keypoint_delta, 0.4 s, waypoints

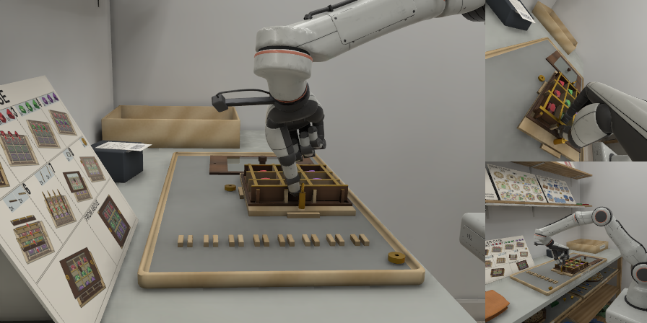R 102 265 935, 23 97 7, 1 -8 100, 0, tips 21 54 176, 23 76 178, 9 64 89, -15 61 79, -31 60 72. Base. Camera 332, 0 23 97, 100 -2 0

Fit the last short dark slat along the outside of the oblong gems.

R500506500499499500499499500t501513496i502486495m500500500r500500500l501500500 B500500500
